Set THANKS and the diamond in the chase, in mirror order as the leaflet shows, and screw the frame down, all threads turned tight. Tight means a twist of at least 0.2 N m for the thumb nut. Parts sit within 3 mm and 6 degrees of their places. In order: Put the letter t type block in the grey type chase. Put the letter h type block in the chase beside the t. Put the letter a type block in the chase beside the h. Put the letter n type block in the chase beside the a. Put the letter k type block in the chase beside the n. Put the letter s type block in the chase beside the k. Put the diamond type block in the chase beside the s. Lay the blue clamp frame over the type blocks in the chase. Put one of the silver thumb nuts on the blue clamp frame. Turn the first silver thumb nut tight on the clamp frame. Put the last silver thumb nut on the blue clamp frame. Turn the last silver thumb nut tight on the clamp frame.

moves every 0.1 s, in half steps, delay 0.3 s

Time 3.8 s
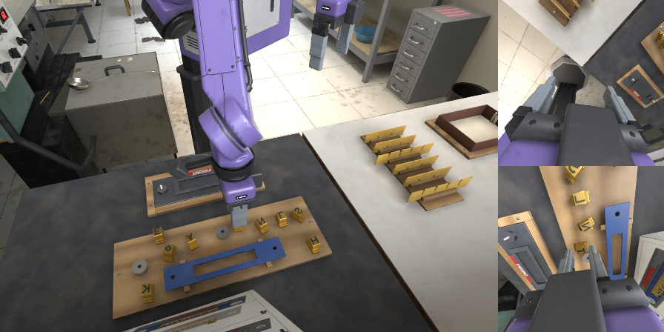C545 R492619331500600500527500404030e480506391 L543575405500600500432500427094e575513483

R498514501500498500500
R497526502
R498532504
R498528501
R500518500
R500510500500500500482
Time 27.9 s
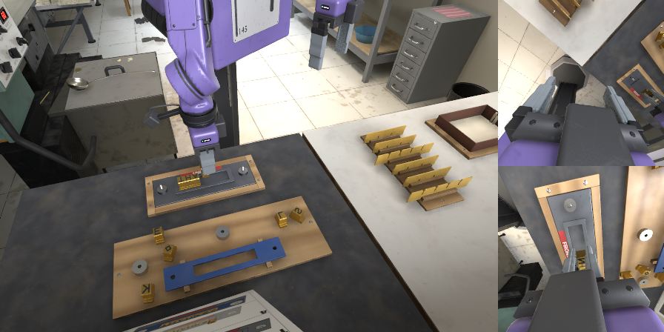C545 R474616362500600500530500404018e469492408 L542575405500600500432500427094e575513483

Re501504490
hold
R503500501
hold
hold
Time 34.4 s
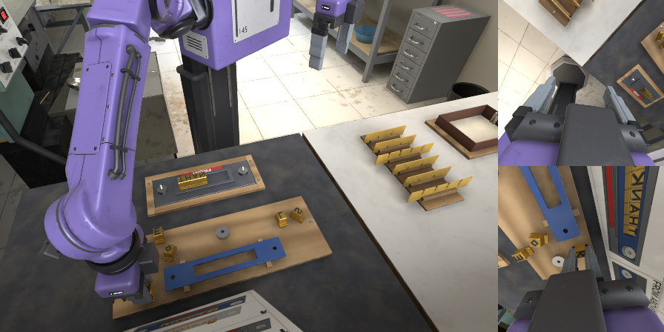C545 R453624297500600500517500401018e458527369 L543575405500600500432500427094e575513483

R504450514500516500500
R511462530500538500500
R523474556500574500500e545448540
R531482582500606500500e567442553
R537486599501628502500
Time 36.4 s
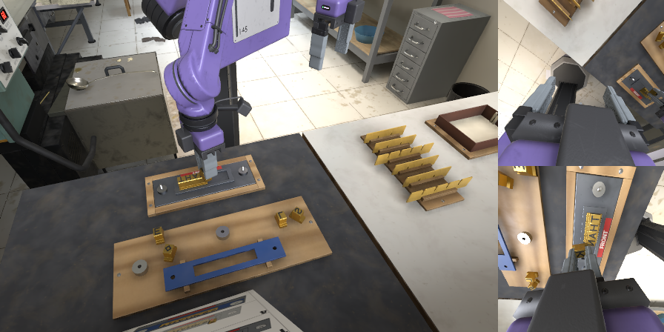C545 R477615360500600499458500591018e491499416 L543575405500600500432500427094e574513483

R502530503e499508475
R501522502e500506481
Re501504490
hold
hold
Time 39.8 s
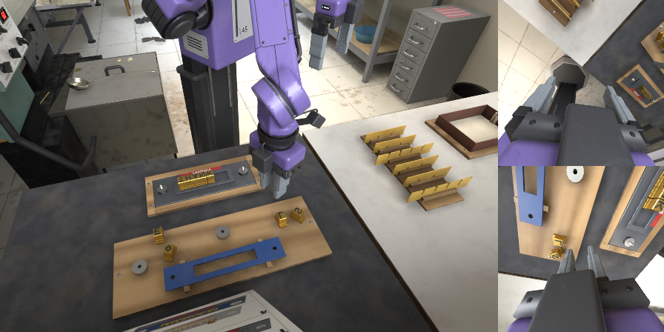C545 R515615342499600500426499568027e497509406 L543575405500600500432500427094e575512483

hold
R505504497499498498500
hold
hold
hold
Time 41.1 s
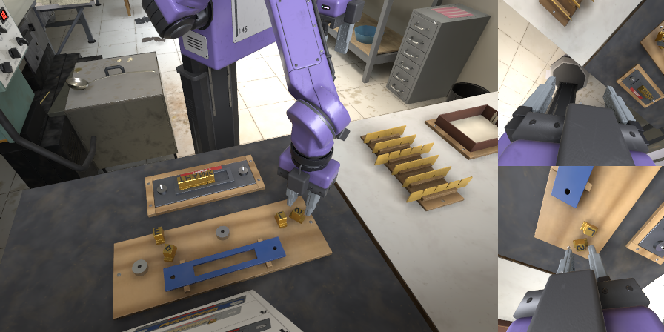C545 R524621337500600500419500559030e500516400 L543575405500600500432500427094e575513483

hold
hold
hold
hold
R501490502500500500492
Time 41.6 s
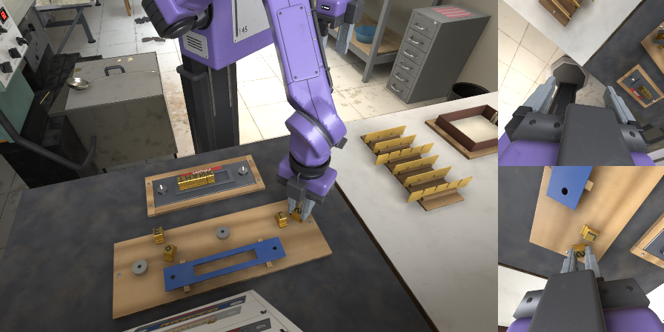C545 R524624337500600500419500559018e501517399 L543575405500600500432500427094e575512483

R501478502
R500460500
R498448501
R486450508500506500500e491472527
R469460521500514500500
R439472539500526500500
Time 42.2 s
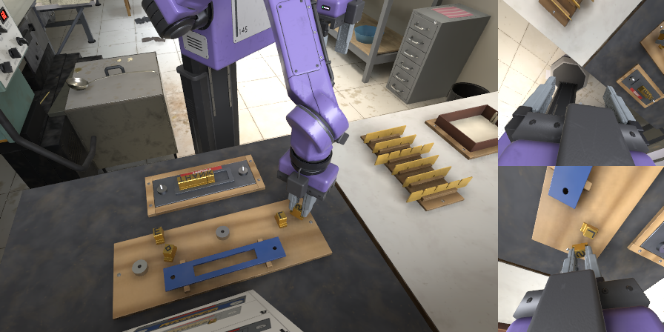C545 R524619337500600500419500559018e500515401 L543575405500600500432500427094e575513483

R412480556500538500500e468444543
R392486568500546500500e456438543
R383492573501550502500
R380498575501552502500
R380502575501552502500
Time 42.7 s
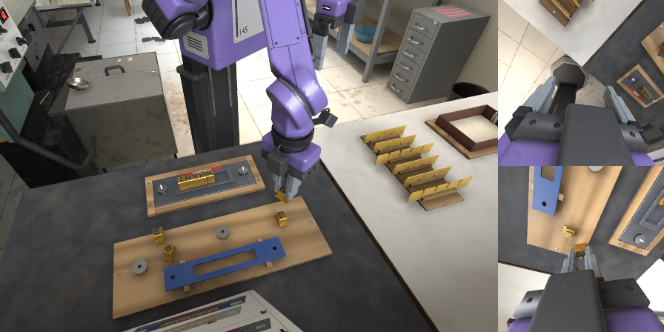C545 R512613345500600499432501573018e495505409 L543575405500600500432500427094e575513483

R384508575501550502500
R394514569501546502500
R419518551501534502500
R448520534501522502500
R474526516500512500500
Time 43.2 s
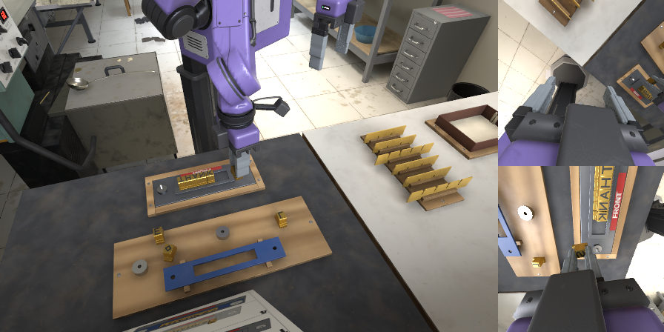C545 R488614360500600499461501592018e487497417 L543575405500600500432500427094e575513483

R490532506
R497530502500502500500
R498522501
R500510500
hold
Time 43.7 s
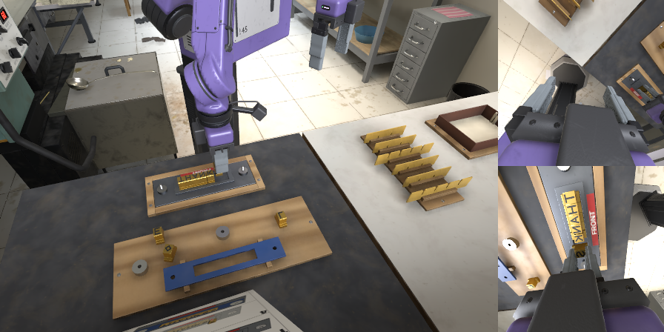C545 R481619364500600500471500596018e485497414 L543575405500600500432500427094e575513483

hold
hold
R500502500
R497504499
R497508499
R498510501
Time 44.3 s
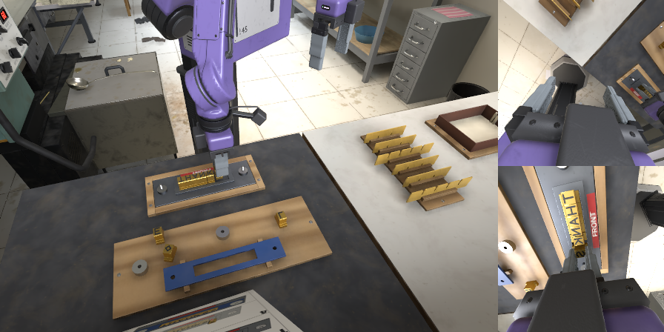C545 R481621364500600500471500596018e486497412 L543575405500600500432500427094e575512483

R498512501
R497512499
R497510499
R497506499
R498502501500500500510
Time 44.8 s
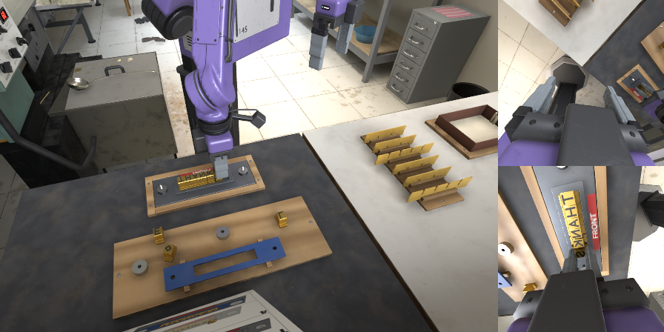C545 R481623364500600500471500596018e485498410 L543575405500600500432500427094e575512483

R500500500500500500509
hold
hold
hold
hold
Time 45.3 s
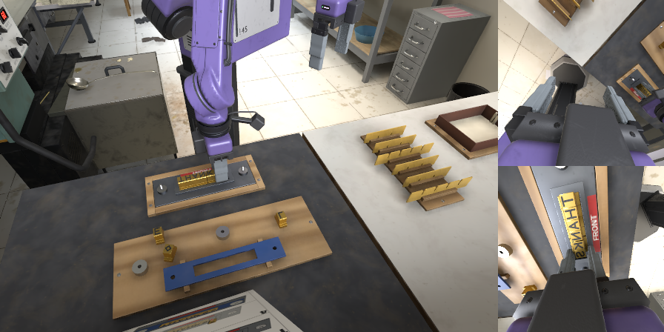C545 R481624364500600500471500596027e485498409 L543575405500600500432500427094e575512483

R500484500
R499468498
R491456482500504500500
R485456460500510500500
R470464420500520500500
R458474385500528500500
R447486359500534500500
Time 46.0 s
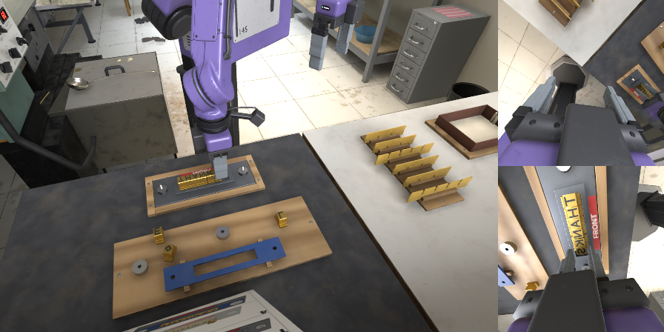C545 R480619363500600500472500596027e485497413 L543575405500600500432500427094e575512483

R443494348500538500500
R442502346500538500500e486560396
R442506350498538501500
R450512371498532501500
R460518396498526501503
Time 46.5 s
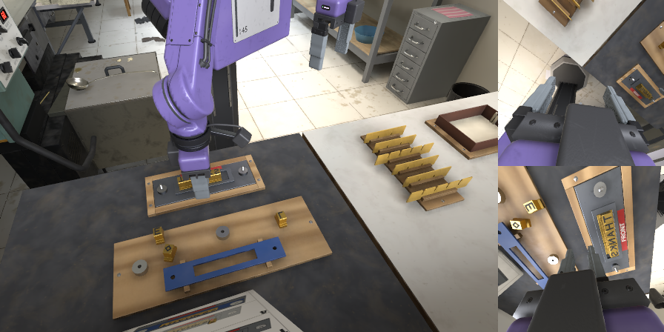C545 R471615339500600501492499600027e482504396 L543575405500600500432500427094e575512483

R476520433498516501500
R487516463
R496510486497504499500
R501504495
hold
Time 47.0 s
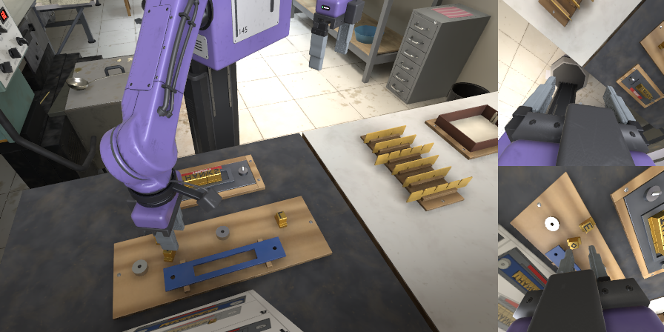C545 R462618316500600501512499599030e479515382 L543575405500600500432500427094e575513483

hold
hold
hold
hold
hold
R500512500
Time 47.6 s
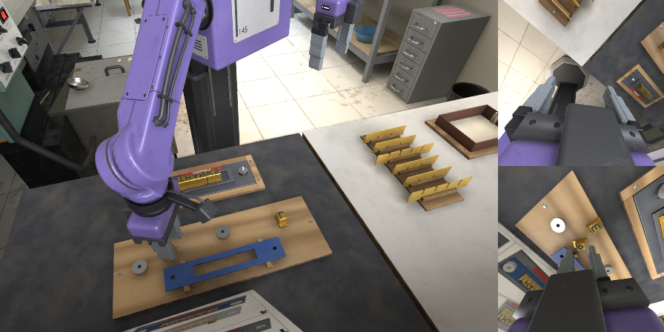C545 R462619315500600500513500599030e478515382 L543575405500600500432500427094e575513483

R498524501
R498530501
R500526500
R500516500
R501508502500500500482
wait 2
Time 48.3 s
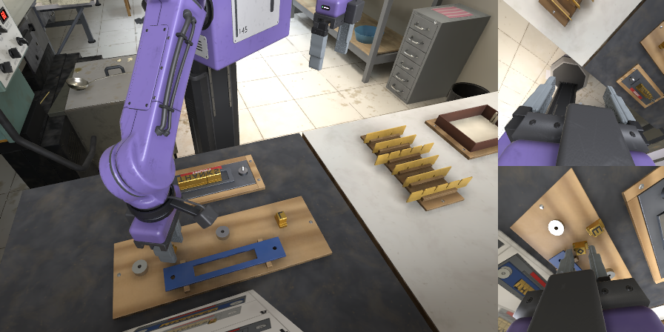C545 R462623315500600500513500599030e478517380 L543575405500600500432500427094e575513483

hold
R500500500500500500492
R500490500
R500478500
R500460500
R502448503
R509448518500496500500
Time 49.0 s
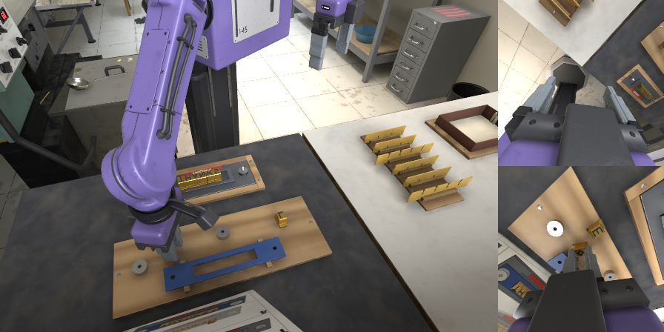C545 R462623315500600500513500599018e478517380 L543575405500600500432500427094e575513483

R517460539501492502500
R533472574501482502500
R547480605500476500500
R557486629500470500500e535444596
R562492640502468499500
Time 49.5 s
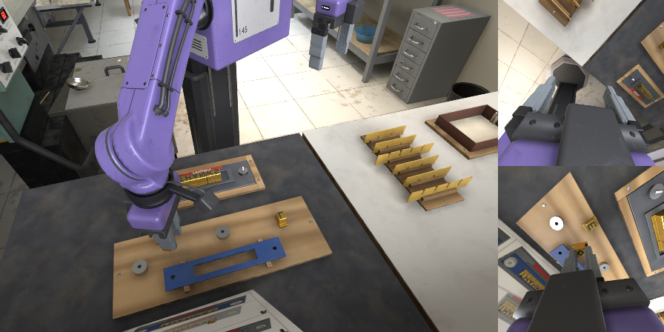C545 R464614318500600500510500599018e480510387 L543575405500600500432500427094e574513483

R564498644503466501500
R563502642503464501500
R558508638503466501500
R554512628502468499500
R540518597502478499500
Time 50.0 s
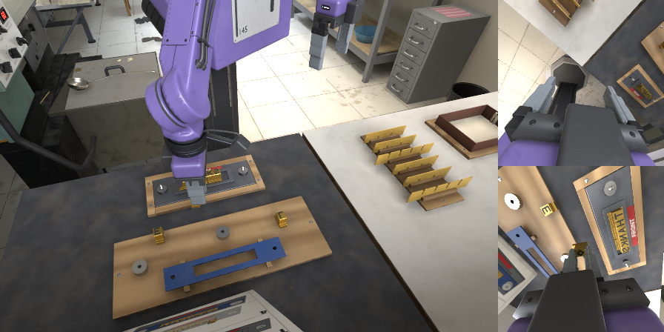C545 R476612344500600499489501599018e486500407 L543575405500600500432500427094e574513483

R527520563502486499500
R513528529
R507534512500496500500
R502530503500498500500
R501520502
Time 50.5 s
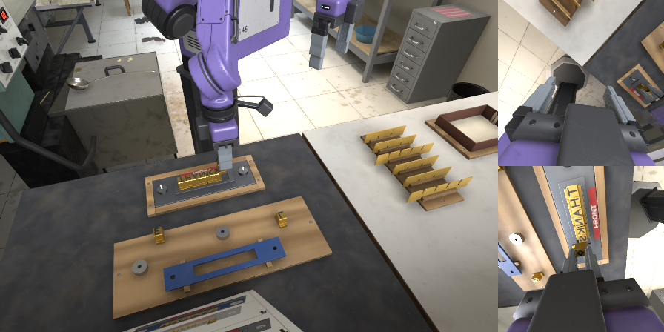C545 R485615365500600500472500596018e487496418 L543575406500600500432500427094e575513483

R501510502
hold
hold
hold
hold
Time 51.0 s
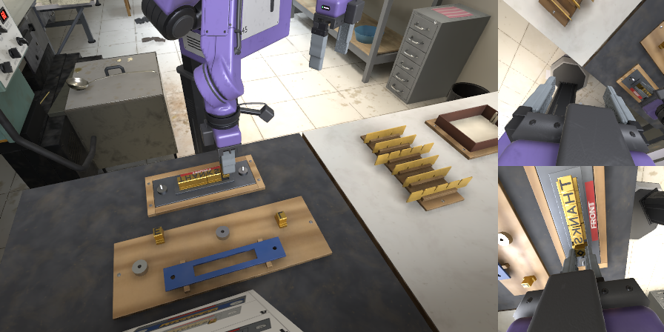C545 R485620366500600500471500596018e487497415 L543575405500600500432500427094e575513483

R497502499
R496506500
R495510499
R497512499
R500512500
R500510500
hold
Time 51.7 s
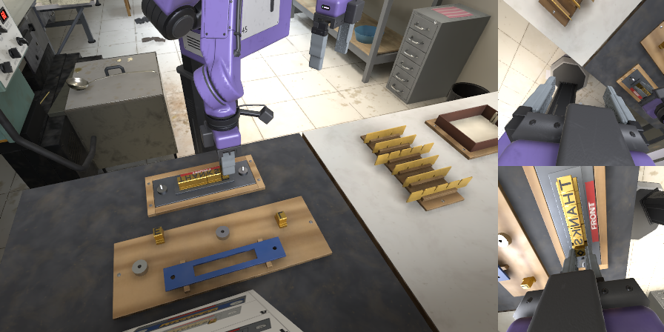C545 R485621365500600500471500596018e487498414 L543575405500600500432500427094e575513483

R500504500500500500510
R500502500500500500509
hold
hold
hold
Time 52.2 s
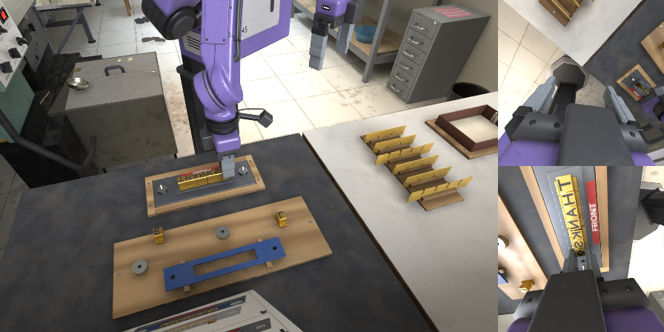C545 R485623365500600500471500596028e488498412 L543575405500600500432500427094e575513483

hold
R500486500
R501472497500500500529
R502460480
R503460454
R504466411e509516469
R506476370e510532435
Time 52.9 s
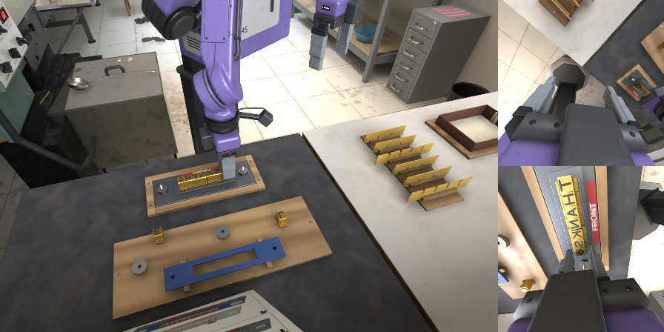C545 R485621365500600500471500596056e487497415 L543575405500600500432500427094e575513483

R507486342e510548408
R506494328
R505500326
R503506332
R502514354
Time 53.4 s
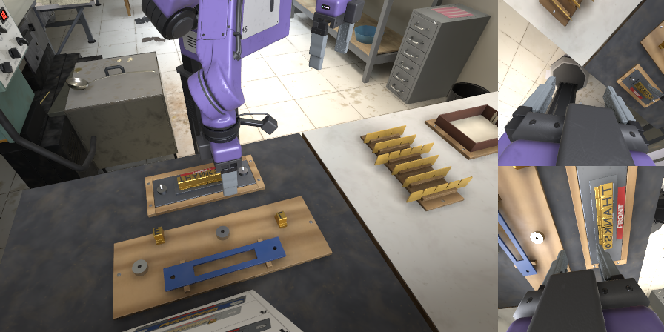C545 R486615344500600501471499596056e488504402 L543575405500600500432500427094e575513483

R503518381
R503520423
R505516457
R504510484
hold
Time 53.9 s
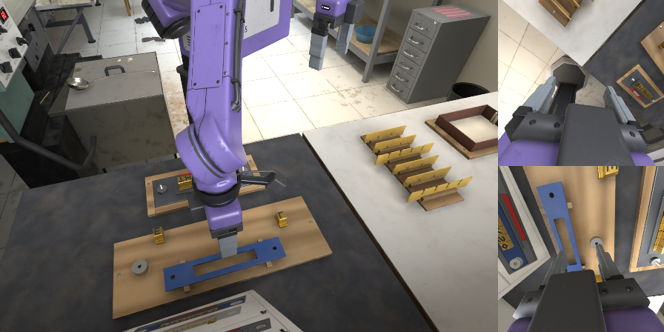C545 R486617313500600501471499596056e485518383 L543575405500600500432500427094e575513483

hold
hold
R500518500
R500532500
R500540500
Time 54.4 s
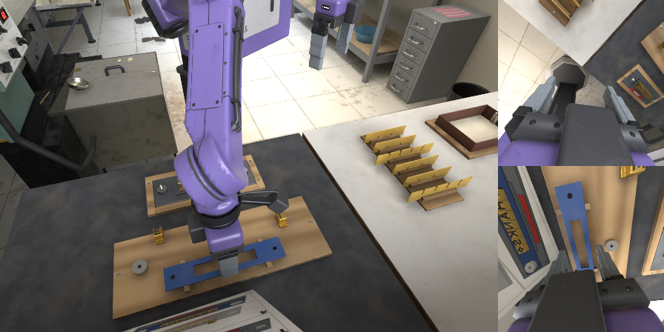C545 R487619310500600500471500596056e485520382 L543575405500600500432500427094e575513483

R500536500
R500522500
R498512501500500500478
hold
hold
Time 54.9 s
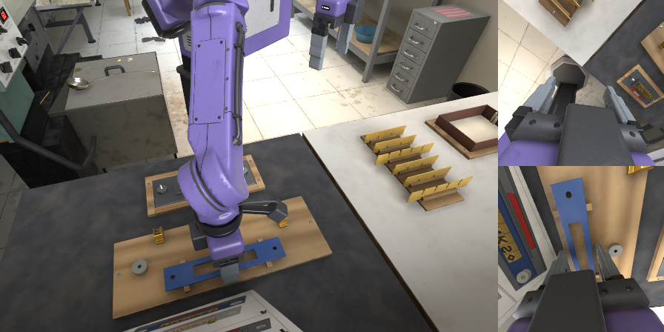C545 R487625310500600500471500596056e486523380 L543575405500600500432500427094e575513483

R501500502
R500498500
R500492500
R501484502500500500490
R503470501
R500462504
R494460520
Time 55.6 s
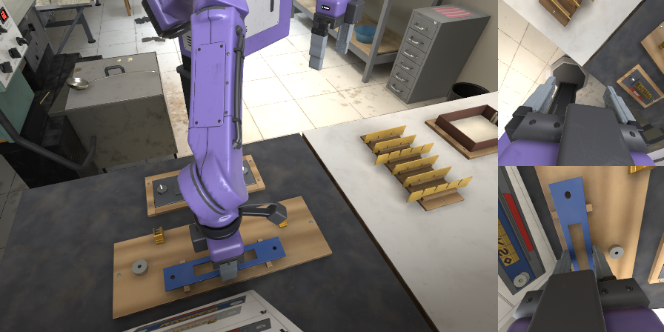C545 R487625310500600500471500596042e485523380 L543575405500600500432500427094e575513483

R486464543
R474470584e507436559
R463478621
R455484649500500500500
R450492661
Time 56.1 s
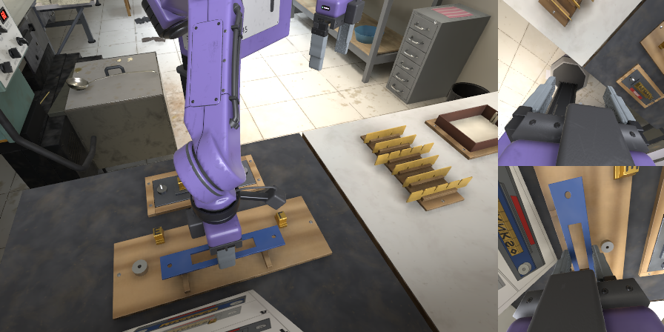C545 R485618315500600500471500596041e485516385 L543575405500600500432500427094e575513483

R450498664
R451506658
R456510636
R464514611
R476514573 L500500500
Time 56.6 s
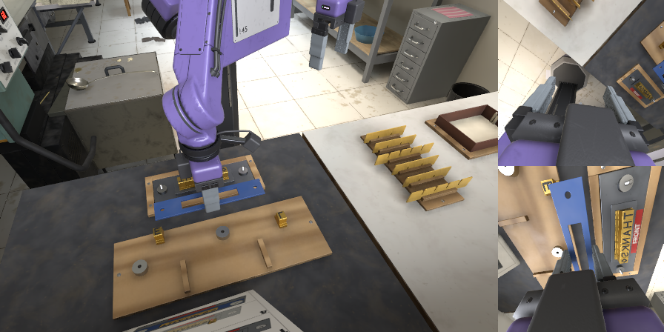C545 R476616346500600499471501596041e484500403 L543575405500600500432500427094e575513483

R487514541
R494510518
hold
hold
R501498502
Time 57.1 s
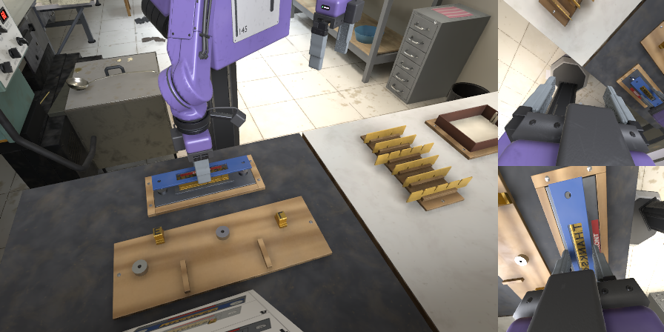C545 R471619361500600500471500596041e481496409 L543575405500600500432500427094e575513483

hold
hold
R502500499
R500504500
R500508500
R500512500
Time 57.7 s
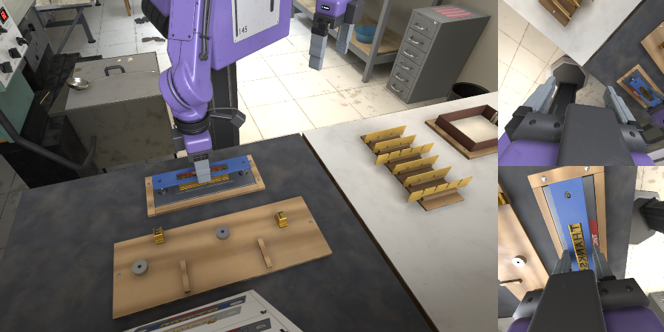C545 R471620361500600500471500596041e481496409 L543575405500600500432500427094e575513483

R500512500
R500512500
R500512500
R499512503
R499512503
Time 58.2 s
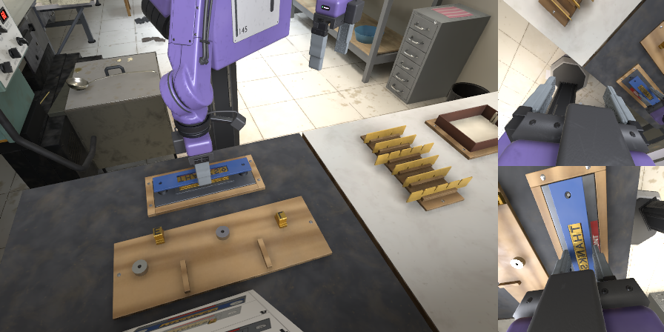C545 R471622361500600500471500596041e481497406 L543575405500600500432500427094e575513483

R500512500
R500510500
hold
R500504500500500500511
hold
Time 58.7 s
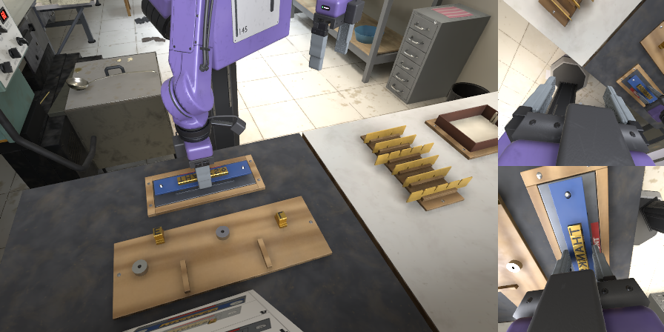C545 R471625361500600500471500596041e480498404 L543575405500600500432500427094e575513483

hold
hold
hold
hold
R501476502
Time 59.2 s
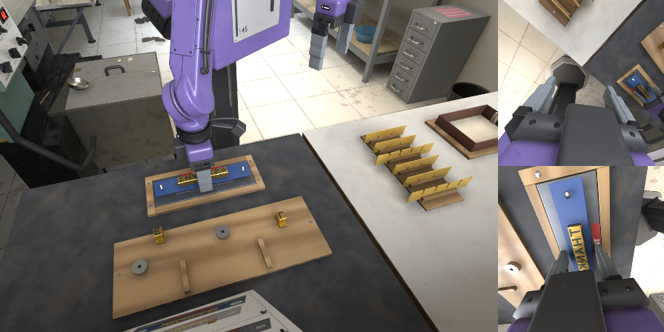C545 R471625361500600500471500596052e480498403 L543575405500600500432500427094e575513483

R499456498500498500486
R493446485500486500500e502484538
R484452465500468500500
R470464432500440500500
R459476401500414500500
R448484380500396500500
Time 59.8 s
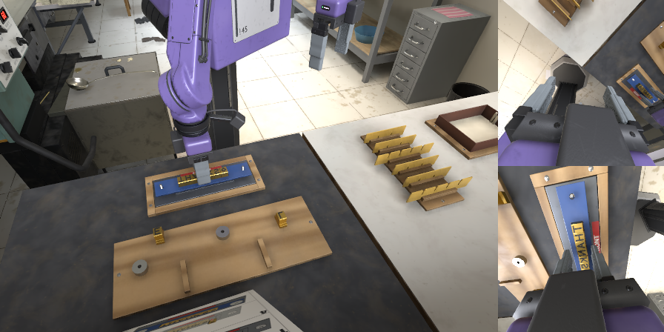C545 R470618359500600500465500594038e480496408 L543575406500600500432500427094e575513483

R442492369500386500500
R438496367498384501500
R438500367498384501500
R439504369498384501500
R445510370498388501500
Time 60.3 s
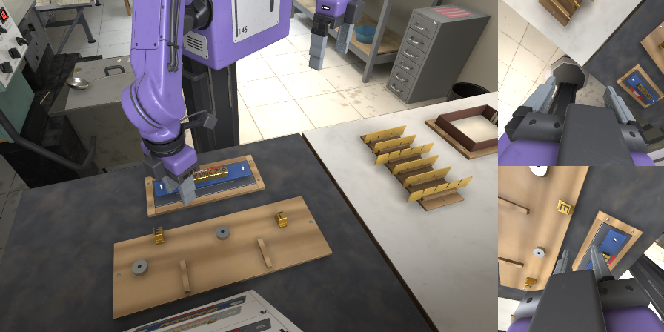C545 R461615337501600501413500550038e466499394 L543575405500600500432500427094e575513483

R452514386498402501500
R462518411498422501500
R475516443498448501500
R489514470497472499500
R497508488497488499500
